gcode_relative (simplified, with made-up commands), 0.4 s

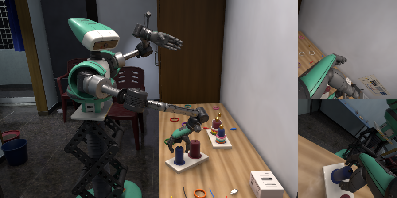R 480 -295 91, 0 1 -100, -99 14 0, 56, tips 15 11 124, 24 82 125, 7 82 125, -10 40 66, -21 39 59. L 459 -62 611, 50 -84 -20, -80 -54 26, 96, tips 15 12 123, 21 -106 124, 4 -106 125, -13 -107 122, -28 -104 102. Base. Camera 397 -1356 742, -5 94 -33, 100 4 -4

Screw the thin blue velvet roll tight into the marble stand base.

T1 G91 G1 X1.6 Y-0.2 Z-0.9 A0.0 B0.0 C0.0 S46.5
T1 M100 (thumb) -0.1 6.9 0.0
T1 M100 (index) 0.0 -7.2 0.0
T1 M100 (middle) 0.0 -7.1 0.0
